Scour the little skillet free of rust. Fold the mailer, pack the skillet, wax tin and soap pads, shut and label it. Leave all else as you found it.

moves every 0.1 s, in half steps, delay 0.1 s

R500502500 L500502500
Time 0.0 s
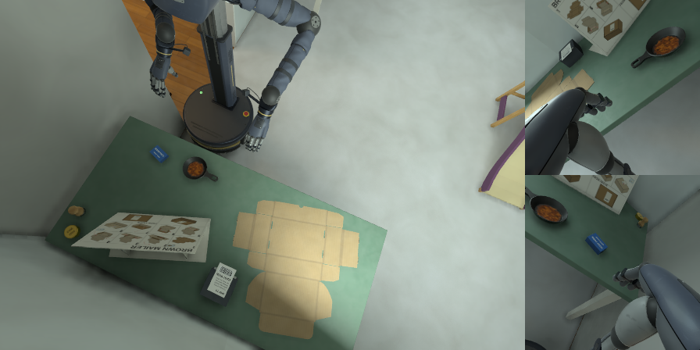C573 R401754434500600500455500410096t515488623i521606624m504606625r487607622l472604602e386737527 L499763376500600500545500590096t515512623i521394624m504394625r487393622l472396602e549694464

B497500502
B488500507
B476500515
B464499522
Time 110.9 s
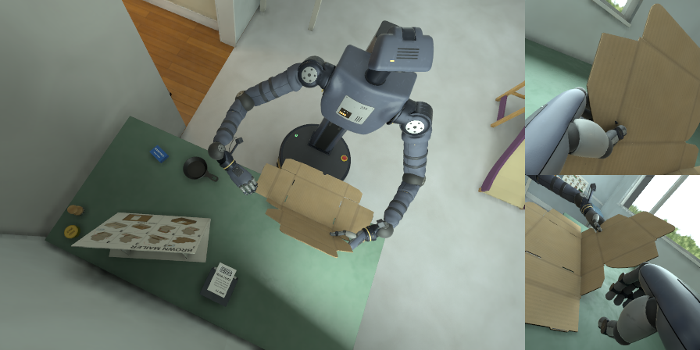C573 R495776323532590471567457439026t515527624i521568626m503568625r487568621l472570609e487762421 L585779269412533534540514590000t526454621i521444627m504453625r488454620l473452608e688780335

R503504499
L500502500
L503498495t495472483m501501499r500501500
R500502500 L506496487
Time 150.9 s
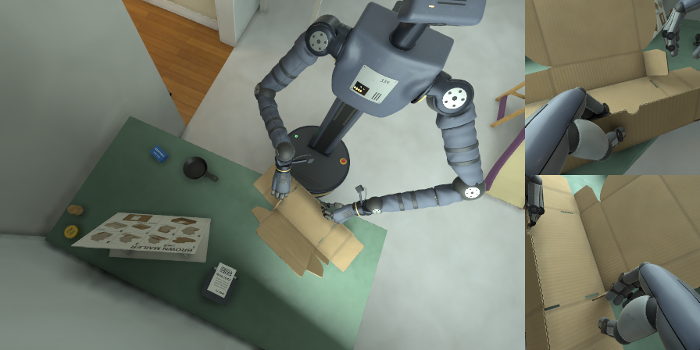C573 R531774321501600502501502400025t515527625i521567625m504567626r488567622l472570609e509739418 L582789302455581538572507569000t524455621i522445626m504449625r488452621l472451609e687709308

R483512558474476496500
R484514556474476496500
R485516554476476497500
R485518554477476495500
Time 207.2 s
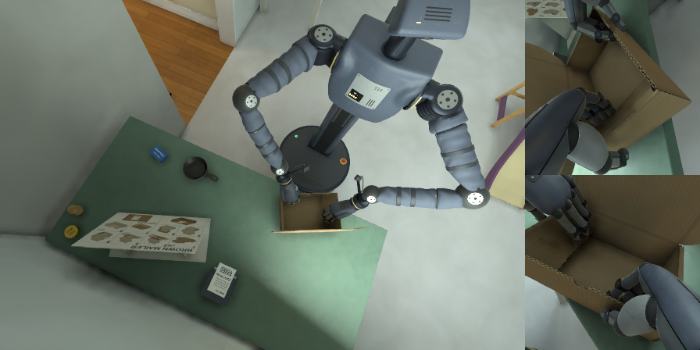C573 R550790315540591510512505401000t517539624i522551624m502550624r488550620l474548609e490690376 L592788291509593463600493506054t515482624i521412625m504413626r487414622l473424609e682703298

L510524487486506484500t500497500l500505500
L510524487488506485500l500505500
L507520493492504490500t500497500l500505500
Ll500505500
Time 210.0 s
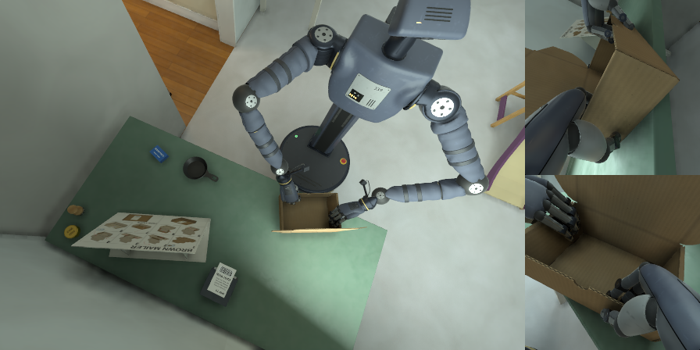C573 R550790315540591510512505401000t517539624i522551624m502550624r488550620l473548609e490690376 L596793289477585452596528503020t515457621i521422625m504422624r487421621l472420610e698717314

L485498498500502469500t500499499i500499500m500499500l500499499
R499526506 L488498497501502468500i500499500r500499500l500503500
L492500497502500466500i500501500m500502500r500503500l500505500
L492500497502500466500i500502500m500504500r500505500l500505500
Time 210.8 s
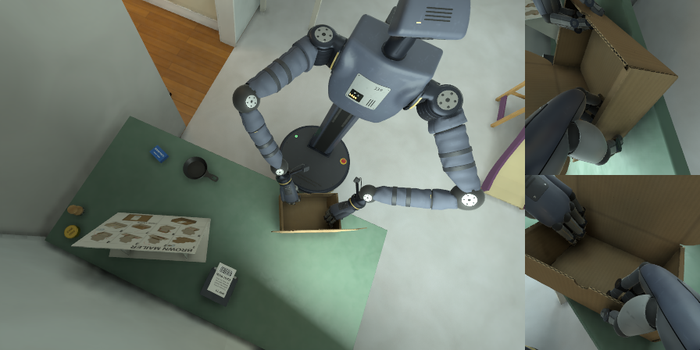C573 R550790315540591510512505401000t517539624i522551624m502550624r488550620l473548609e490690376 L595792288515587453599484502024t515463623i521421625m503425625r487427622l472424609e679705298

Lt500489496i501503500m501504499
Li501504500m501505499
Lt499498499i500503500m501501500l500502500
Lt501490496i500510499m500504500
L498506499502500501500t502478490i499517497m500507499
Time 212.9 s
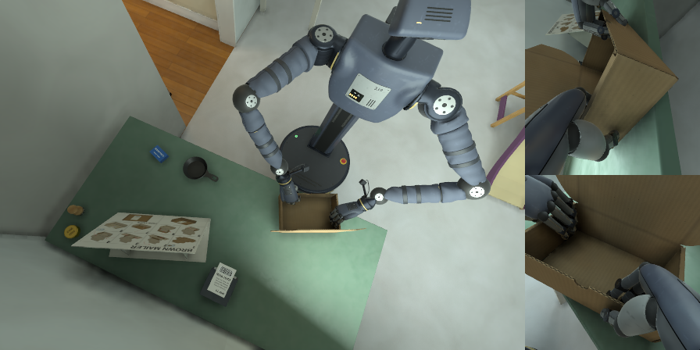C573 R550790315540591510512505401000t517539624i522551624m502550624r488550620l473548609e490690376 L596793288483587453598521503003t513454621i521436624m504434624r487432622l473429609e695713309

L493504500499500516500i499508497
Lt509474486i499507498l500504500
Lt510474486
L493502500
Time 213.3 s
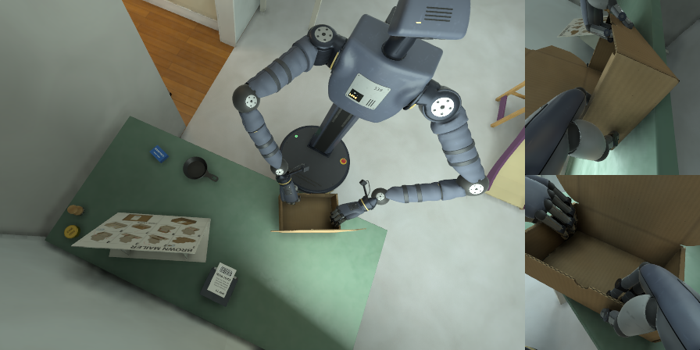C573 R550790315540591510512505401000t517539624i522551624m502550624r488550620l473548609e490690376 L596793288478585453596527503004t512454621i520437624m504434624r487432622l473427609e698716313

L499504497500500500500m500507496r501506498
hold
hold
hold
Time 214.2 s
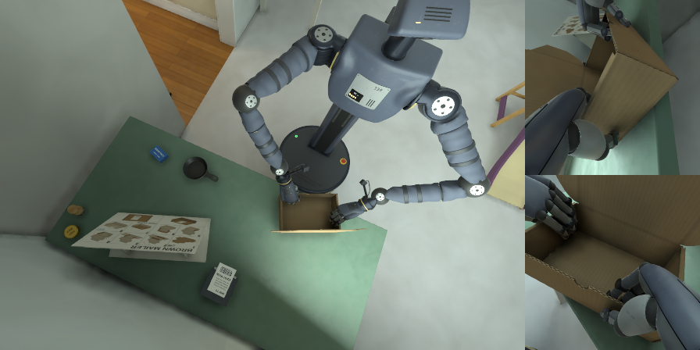C573 R550790315540591510512505401000t517539624i522551624m502550624r488550620l473548609e490690376 L597793288481586453597523503003t513453621i520435624m504433624r488431622l473427609e697714311

L493504500490500505500t511476488
L489504503482498498500t511478488i500507498r500506498l499504500
L488504504480498490500
L488506504480498487500t510479489i500506498
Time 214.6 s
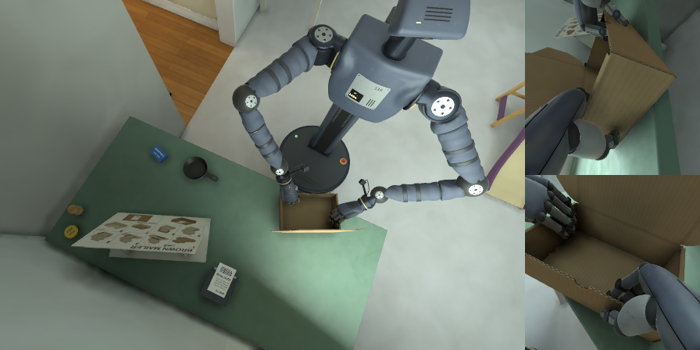C573 R550790315540591510512505401000t517539624i522551624m502550624r488550620l473548609e490690376 L597793288482583448598522502004t514454621i520436624m504434624r488431622l472427609e697716312

L488506504480498487500t510480490i500505499l500504499
L488508504481498486500m501508496r500505499
L488510504480498483500r500504499l500503500
R501526506 L487512506478498482500i499504499
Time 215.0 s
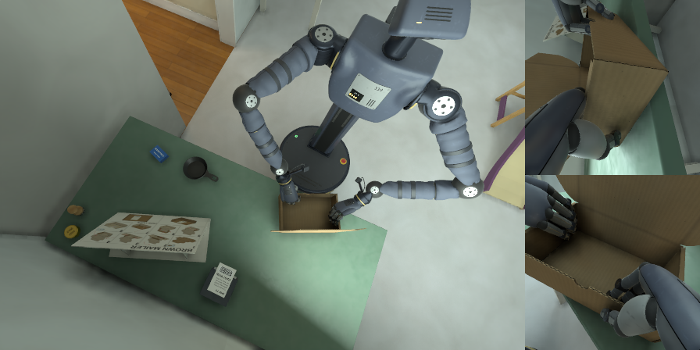C573 R550790315540591510512505401000t517539624i522551624m502550624r488550620l473548609e490690376 L596792288492577437599511502004t516455622i521436624m504434624r487433621l472430609e693718310

L489518507481498486500t502476488i499510497m500505499r501504499l501502500
L490526508484498488500t501476488l501503500
L491532506488500493500t501476488i500508497
L495538504t502477489i500506498
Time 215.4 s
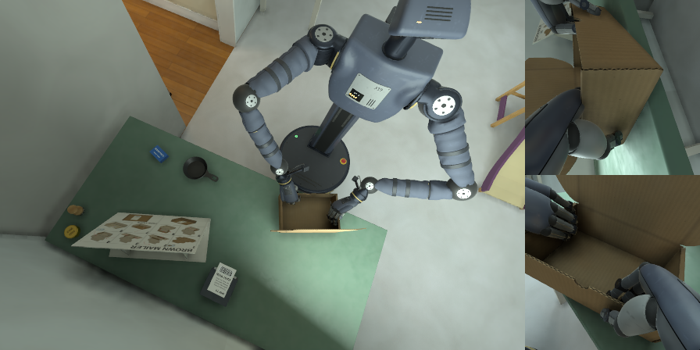C573 R550790315540591510512505401000t517539624i522551624m502550624r488550620l473548609e490690376 L596792288501571429600502503004t516456623i520437624m504436623r488435621l472433609e689720309

Lt502479490i500505498m500502500
L496536502t503480491i500503499l500499500
L497536501t503481492m500501500
Lt504482492i500502499
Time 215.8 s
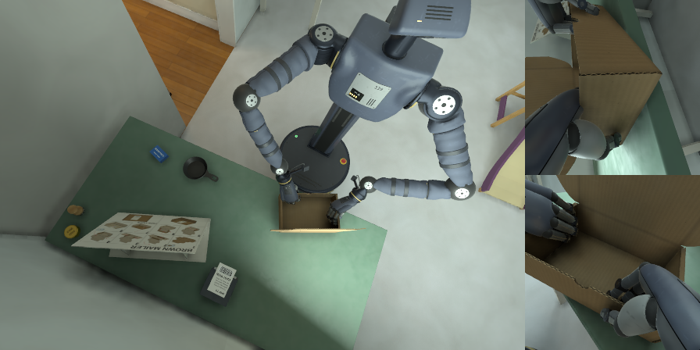C573 R550790315540591510512505401000t517539624i522551624m502550624r488550620l473548609e490691376 L595792288502572430600502504005t514458623i520438623m504437624r488436621l473435609e688720309

L498534499t503487495i500501500
R501524503 L498528499489504495500t501495498
R501520503 L497522498t501500500i500499500m500499500r500499500e493508500
R501518503 L498516496489506498500t501501500i500498500m500497500r500497500l500498500e494502499
R501516503502500501500 L499508494t501502499i500496500m500496500r500495500l500496500e498500499
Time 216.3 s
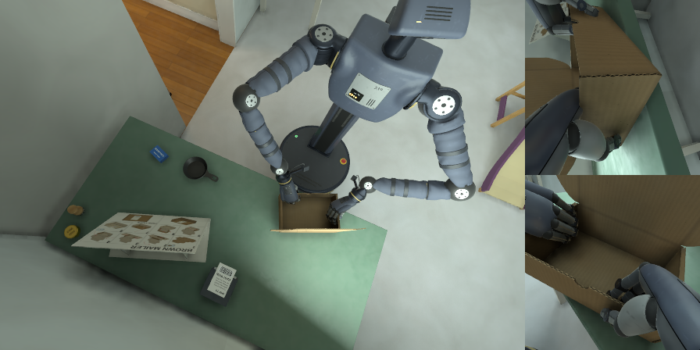C573 R550790315540591510512505401000t517539624i522551624m502550624r488550620l473548609e490690376 L595792289502572431600501503007t512460624i520438624m504437624r488437620l473434609e687720308

R499514502 L499504494t501502499i500495500m500495500r500495500l500495500
R499510502 L498494496495502497500t501519500i500486501m500487501r500488501l500489500
R500508500 L501466503508502498500t501532500i500477502m500482502r500485502l500482500
R500506500500500500500 L505436510519502500500t501527500m500483501r500485501l500488500
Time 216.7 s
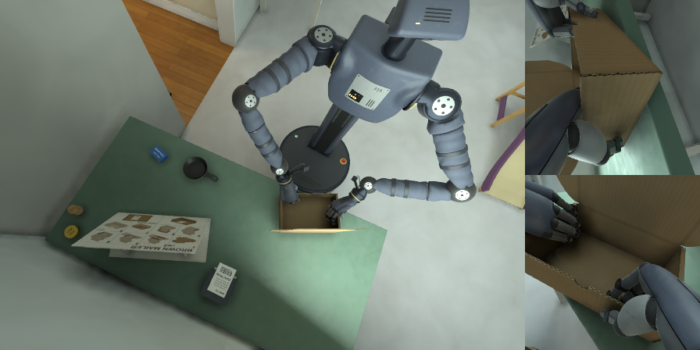C573 R550789315540591510512506401000t517539624i522551624m502550625r488550620l473548609e490690376 L595791288501571430600500501020t514466623i520431624m504430624r488429621l473427609e688719307

R499504502 L508420517526500500500t501513500i501491500m500492500r500492500
R500502500 L510420518529498502500i501501500m500499500l500498500
R500500500 L516434508530492505500m500501500
R503498495500502500500 L526450495528486508500
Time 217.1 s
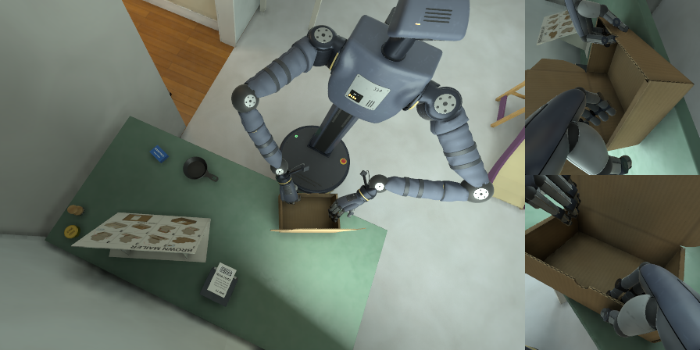C573 R550789315540591510512506401000t517539624i522551625m502550625r488550620l473548609e489690377 L596776292500583444600501501062t515492624i521414625m504415625r488415622l473415609e694707305

R515498476500516500500 L536462484525480513500
R530500455500530500500 L541472476521476515500
R538504443500536500500 L544478471521474515500
R538504439500538500500 L545478469521474515500
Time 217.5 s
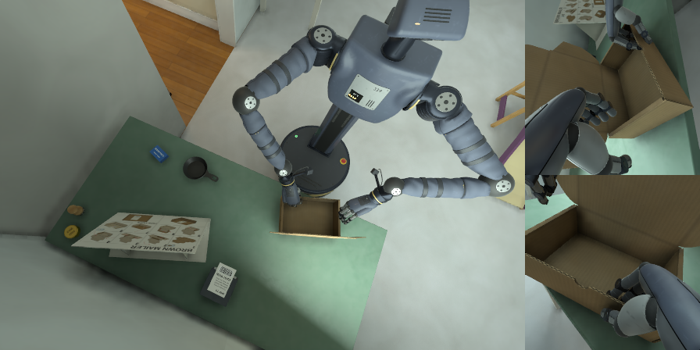C573 R553788310541591505501506400000t517539624i522552625m502550625r488550620l473548609e491693376 L603766290499592460598508516060t515491624i521416626m504416625r488415622l473413609e704698310

R539504437500538500500e538536469 L542478470521474515500
R537502441499536502500 L543478473521474515500
R525502464499522502500 L546480472520474513500
R509504489 L546480472520474513500
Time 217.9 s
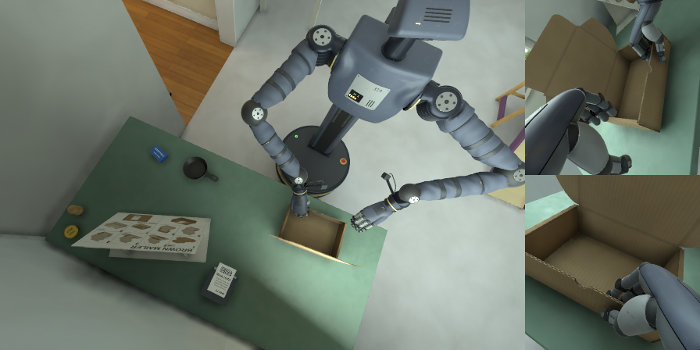C573 R562788296541591494473506404000t517539624i522552625m502550625r488550620l473548609e499702370 L613761284494597475592515537060t515491624i521416626m504416625r488415622l473413609e713691317

L543478473521474515500
L539480475519476514500
L526488485511484509500
L510498495
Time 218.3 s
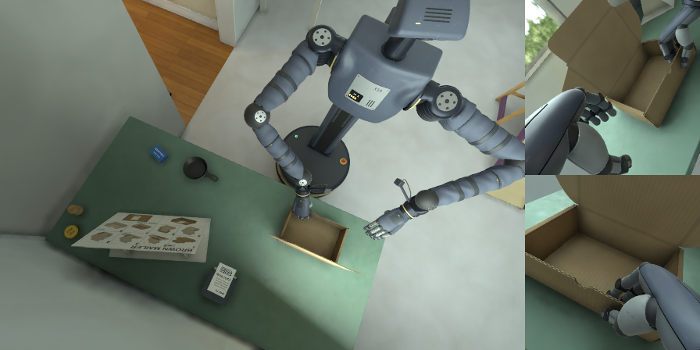C573 R563788294540591492470505405000t517539624i522552625m502551625r488550620l473548609e500703369 L622756279487598488581517556060t515491624i521416626m504416625r488415622l473413609e719686324

hold
hold
hold
hold
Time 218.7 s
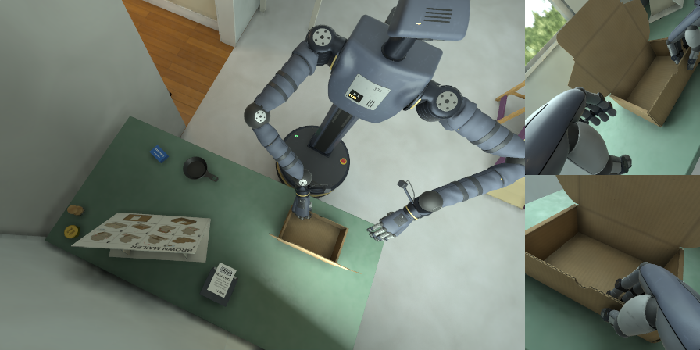C573 R563788294540591492470505405000t517539624i522552625m502550625r488550620l473548609e500703369 L623755278486598489579518558060t515491624i521416626m504416625r488415622l473413609e720686325

hold
L500502504
Rm503489494
hold
hold
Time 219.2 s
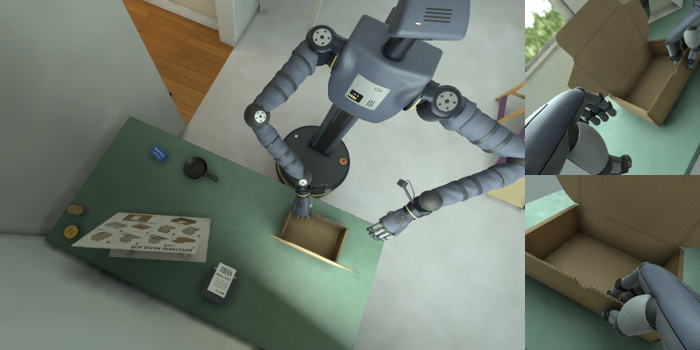C573 R563788294540591492470505405000t517539624i522552625m501550625r488550620l473548609e500703369 L623755279486598489579518558060t515491624i521416626m504416625r488415622l473413609e720686325

Rt501522490i498489495m503493496
Rt500504499i500498500m501499500r500499500
Rt500499500i500501500m500501500r500501500l500501500
Rt500498500i500502500m499502500r500503500l500503500
Rt500497499i500504499m499504499r500505500l499504500
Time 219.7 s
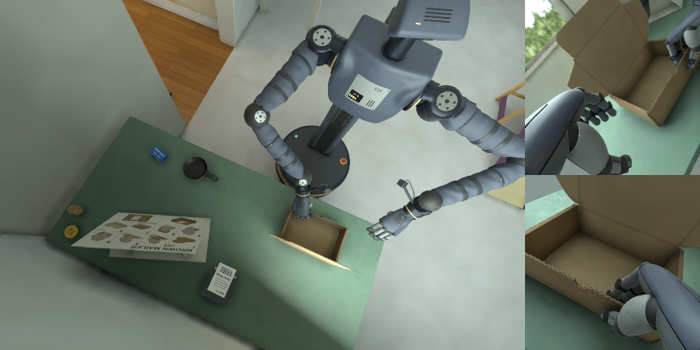C573 R563789294540591492470505405000t517537624i523553625m502552625r488550620l473548609e500703369 L623755279486598489579518558060t515491624i521416626m504416625r488415622l473413609e720686325

Rt499495500i500507500m499508499l499507500
Rt499486500i500515500m498518501r499515502l499519501
Rt498479501i499521501m501522501r500523501l500522501
Rt499477500i499524500m501519500r500525501l500524501
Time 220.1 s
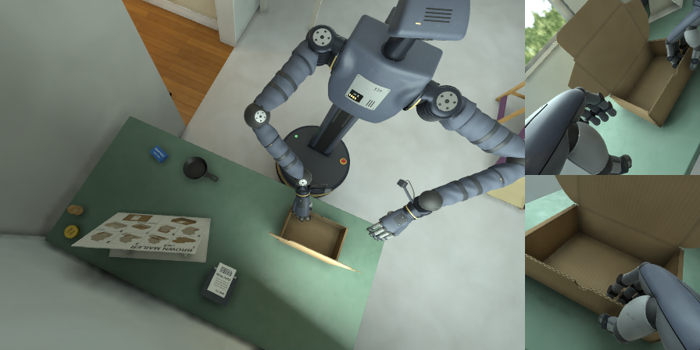C573 R563789294540591493470505405021t517528624i523564625m500565625r487561621l472562610e500703369 L623755279486598489579518558060t515491624i521416626m504416625r488415622l473413609e720686325

Rt499485500i499516500m501512499r500517500l499518500
Rm502509500r500510500l501513499
hold
Rl501503499
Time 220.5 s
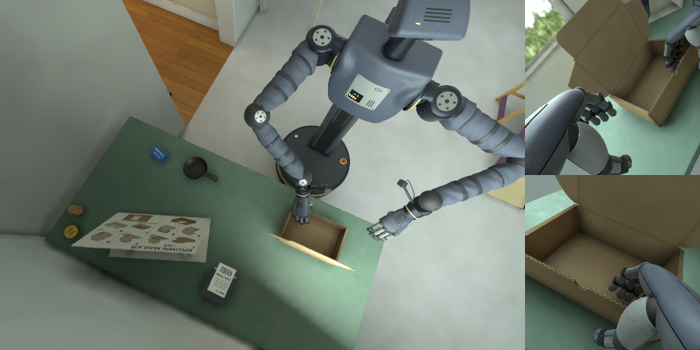C573 R563789294540591493470505405058t515510624i522583625m503582625r487583622l472585610e500703369 L623755279486598489579518558060t515491624i521416626m504416625r488415622l473413609e720686325

hold
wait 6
R500490500
R500464500
R496442502e484446499
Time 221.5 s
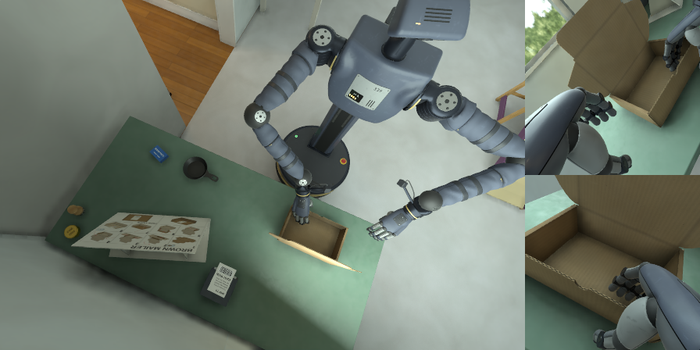C573 R563788294540591493470505405059t515509624i522584625m504584625r487584622l473587609e500703369 L623755279486598489579518558060t515491624i521416626m504416625r488415622l473413609e720686325

R486436510497496505500
R472442523495490511500
R457450539493482519500
R443456549491478525500e457436542
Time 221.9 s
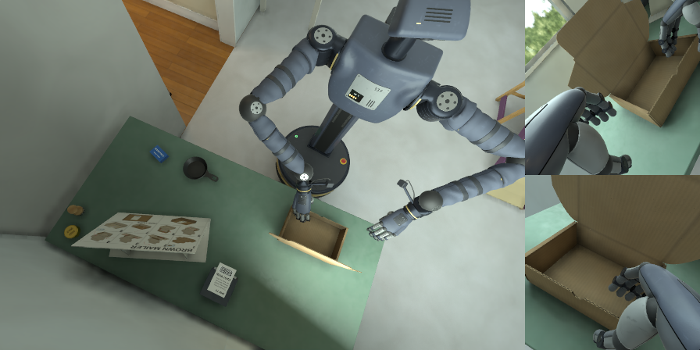C573 R560774297537593492473502404059t515509624i522584625m504584625r487584622l473587609e495692371 L624755278486598489579518558060t515491624i521416626m504416625r488415622l473413609e720686325

R438458553490478527500e459436547
R439458552490478527500e462440554
R441458553490476527500e462438561
R440458555491476525500e463448571
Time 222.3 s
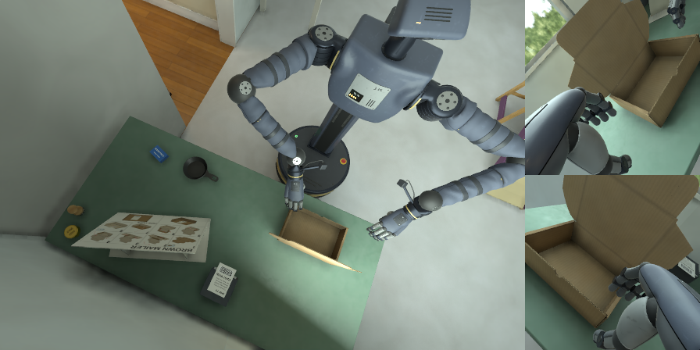C573 R546764308519597489490491401059t515509624i522584625m504584625r487584622l473587609e485680381 L623755279486598489579518558060t515491624i521416626m504416625r488415622l473413609e720686325

R441458553491478525500e458470587
R450468546492482524500e466492580
R472484525494490513500e483496546
R492498505e497496512
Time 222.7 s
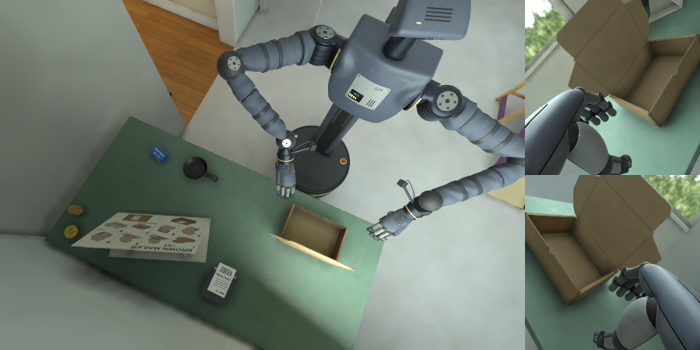C573 R533755318503599483508483402060t515509624i522584625m504584625r487584622l473587609e477674398 L623755279486598489579518558060t515491624i521416626m504416625r488415622l473413609e720686325

Re499492502
hold
B500500498
B500500491
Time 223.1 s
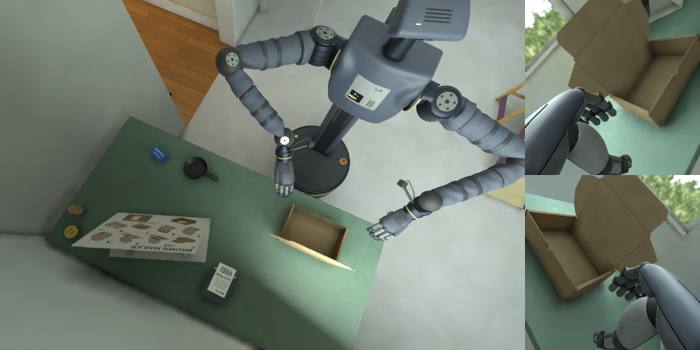C573 R532755319502598483510482402060t515509624i522584625m504584625r487584622l473587609e477674400 L624755278486598489579518558060t515491624i521416626m504416625r488415622l473413609e720686325

B501500479
R499502502 B502500467
B502500456
L496502500 B502500447
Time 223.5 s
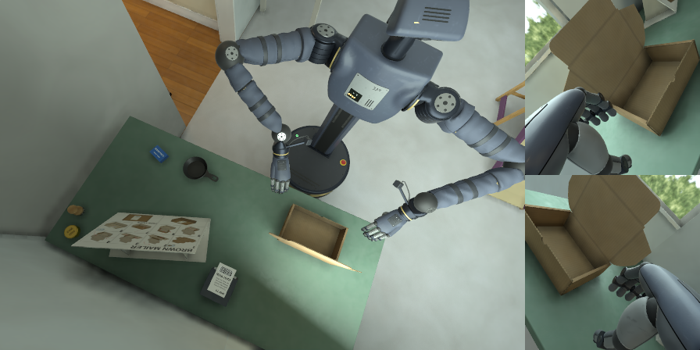C573 R527755323500598483504483402060t515509624i522584625m504584625r487584622l473587609e476674407 L616755278485598490583518554060t515491624i521416626m504416625r488415622l473413609e714686319

B503500438
R498502503 L498500503500502500500 B503500432
L499502502 B503500427
B503500424
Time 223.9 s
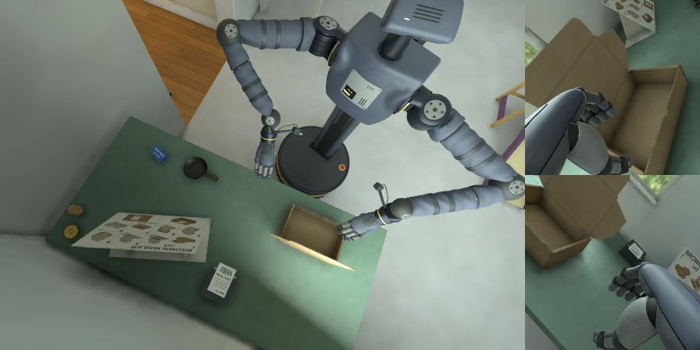C573 R511755340497598483487483402060t515509624i522584625m504584625r487584622l473587609e476674431 L590755278484598493591518537060t515491624i521416626m504416625r488415622l473413609e695686301

L499502502 B503500422
B503500423
B504500427
B504500432
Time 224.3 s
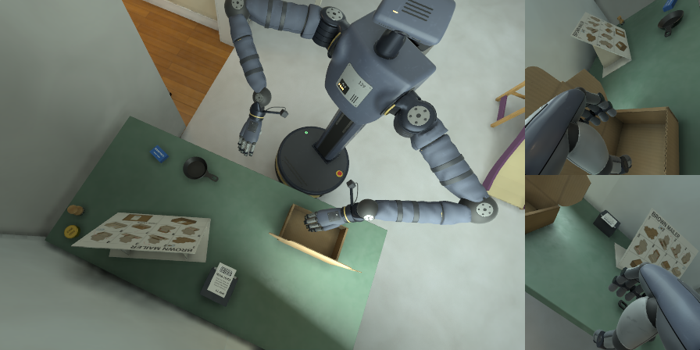C573 R495755364494598484464483408060t515509624i522584625m504584625r487584622l473587609e483674461 L558755286483598497597518515060t515491624i521416626m504416625r488415622l473413609e665686284

B503500437
B502500445
L503502499 B502500456
R503502499 B502500467
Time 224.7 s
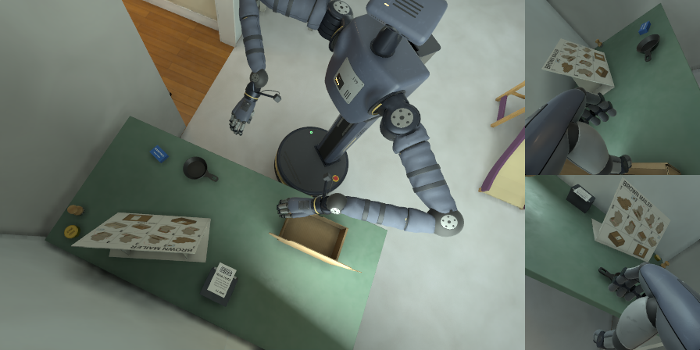C573 R487755386491598485447483417060t515509624i522584625m504584625r487584622l473587609e493674484 L533755298482598500598518496060t515491624i521416626m504416625r488415622l473413609e638686275

R502502497 B501500478
R500502496 B500500490
L504502498500498500500
hold
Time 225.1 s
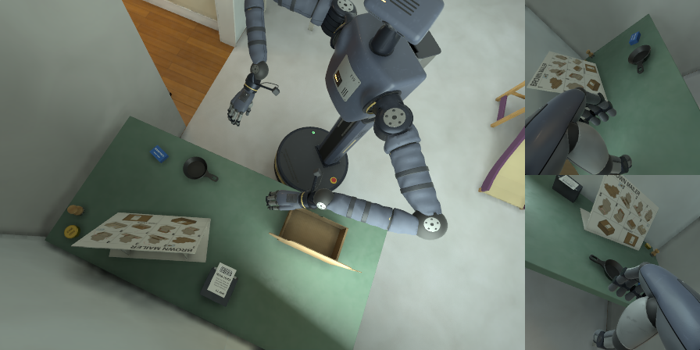C573 R485755395490598486442482421060t515509624i522584625m504584625r487584622l473587609e498674492 L525755304483598502598518489060t515491624i521416626m504416625r488415622l473413609e628686273

hold
R500502500
hold
hold
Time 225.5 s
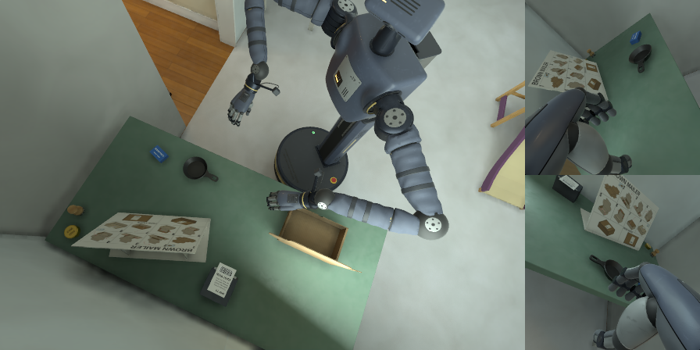C573 R485755395489598486442483421060t515509624i522584625m504584625r487584622l473587609e498674492 L526755303482598501598518490060t515491624i521416626m504416625r488415622l473413609e628686273

hold
Lt500501500i500498500m500499500
Lt500507501i501491501m500495501r500509499l500504500
Lt500515500i502484500m501487501r500532484l503527497
Lt500518499i502483499m502482500r502544459l506544479
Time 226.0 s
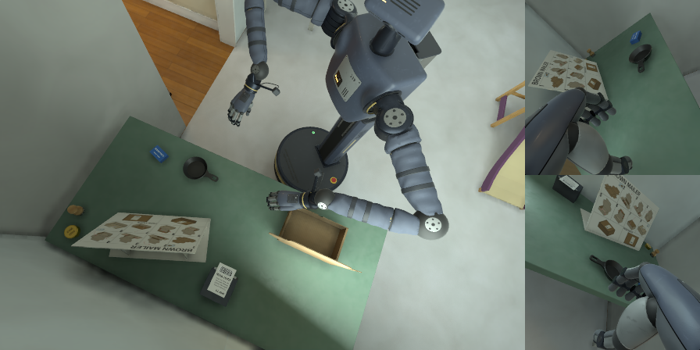C573 R485755394490598486442483421060t515509624i522584625m504584625r487584622l473587609e498674492 L526755303483598501598518490068t515495625i522410626m504413626r488421621l473416610e628686273

Lt500514498i501490499m502483499r502532451l506541459
Li501494498r502513465l504522457
Ll501504472
Ll500500490
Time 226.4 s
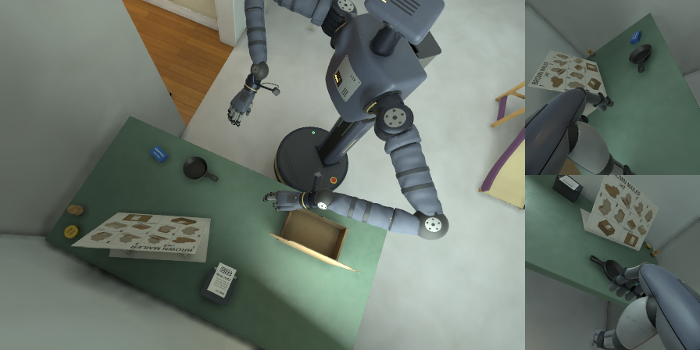C573 R485755394490598486442483421060t515509624i522584625m504584625r487584622l473587609e498674492 L526755303482598501598518490096t515511623i524396625m506394625r490460571l479462567e628686273

Lt500501500r500500498
Lr500500498l500500498
Lr500500498
Lr500500498
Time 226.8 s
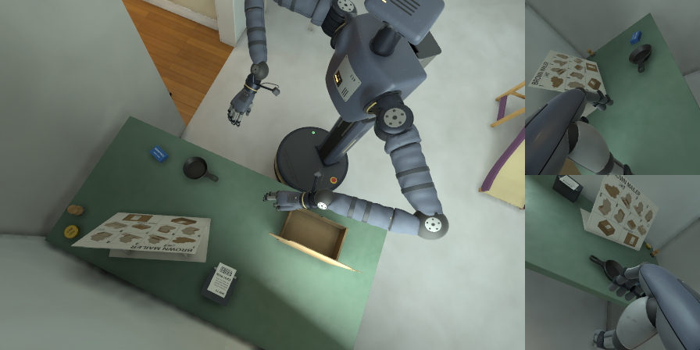C573 R485755394490598486442483421060t515509624i522584625m504584625r487584622l473587609e498674492 L526755303483598501598518490096t515513623i524394624m506393625r490461568l479462561e628686273

L499502502t500497501i500504501m500503500r500499498l500499499
L473506514503488499500t500489501i500516501m500511500
L437508529506474499500t500488501i500516501m500512500
L417510538507468497500t500488500i500513500m500512500
L415510539507466497500t500489500i500513500m500512500
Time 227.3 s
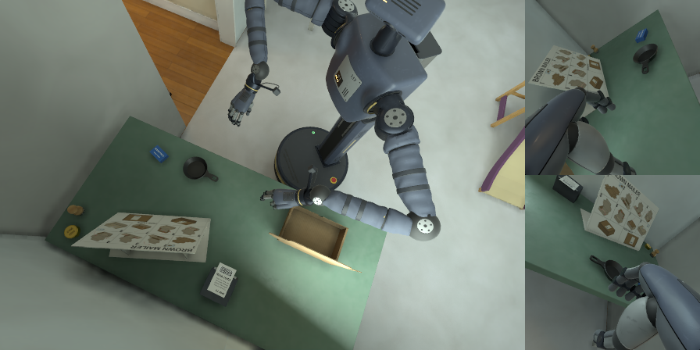C573 R485755394489598486442482421060t515509624i522584625m504584625r487584622l473587609e498674492 L520756306483599502599517499083t515503624i524408625m506403625r490460566l479461560e621689272

L416510537507464497500t500487500i500506500m500512500
L417508538507464500500t500493500i500506500m500511500
L419508539507466500500t500495500i500503500m500505500
L420508537506466499500t500496500m500504500e394530533
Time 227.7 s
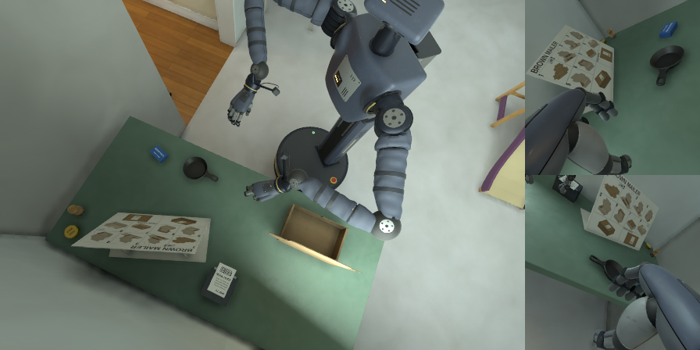C573 R485755394489598486442483421060t515509624i522584625m504584625r487584622l473587609e498674492 L501758314484599504595514526057t515490624i524418625m506417625r490460566l479461560e598699274

L416508537506466499500t500494500i500503500r500500499l500500499
L416508537507466497500t500499500i500501500l501500500
L419510539507466497500t500496500i500502500m500503500
L420510537506466499500t500501500i500499500m501500500
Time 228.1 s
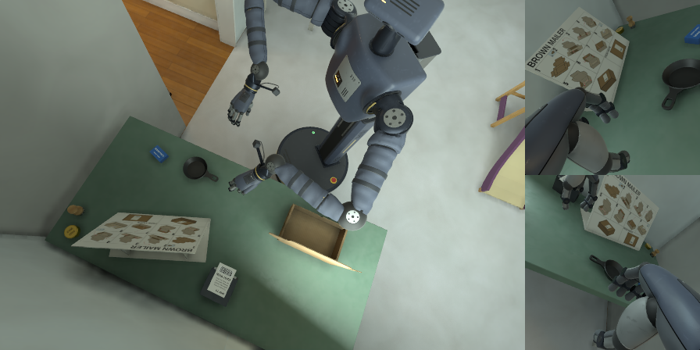C573 R485755394490598486442483421060t515509624i522584625m504584625r487584622l473587609e498674492 L483759322485599505586510550049t515485624i524421625m506420625r490460566l479461559e575706282

L418508536507466500500
L417508538507466500500t500501500m500499500e414506578
L417508538506466499500e417500585
L418510536506466499500e421498592
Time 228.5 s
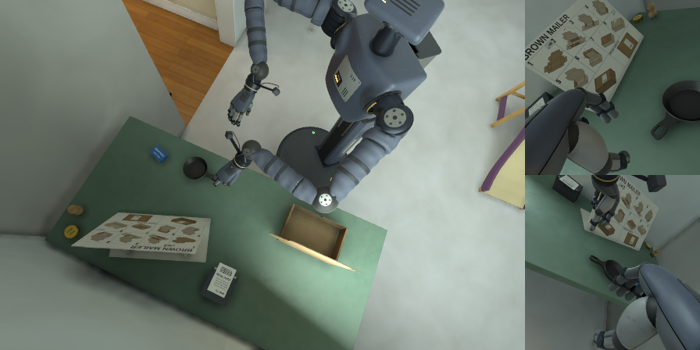C573 R485755394489598486442483421060t515509624i522584625m504584625r487584622l473587609e498674492 L465761330485599507570506571050t515486624i524421625m507421625r490460566l479461560e556711298

L424516535506468499500
L432524530506472499500
L455550519504480500500
L479576508502490501500
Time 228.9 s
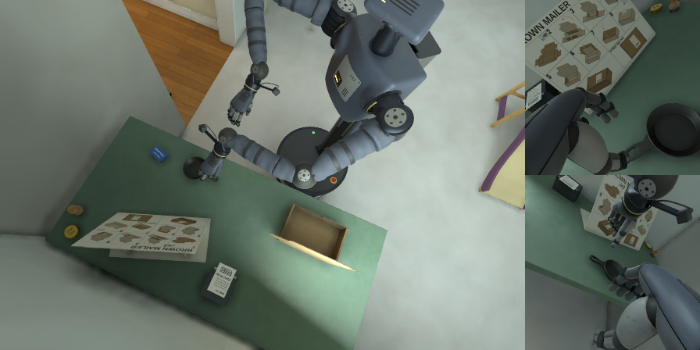C573 R485755395490598486442483421060t515509624i522584625m504584625r487584622l473587609e498674492 L448764338485599508551501586050t515486624i524421625m506421625r490460566l479461560e541711319

L496564500
L499528497
hold
hold
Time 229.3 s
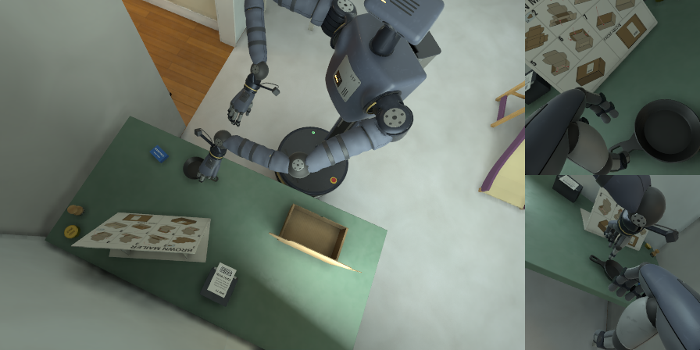C573 R485755394490598486442483421060t515509624i522584625m504584625r487584622l473587609e498674492 L445775339485599508547500588050t515486624i524421625m506421625r490460566l479461560e539715327

hold
hold
hold
L499502497
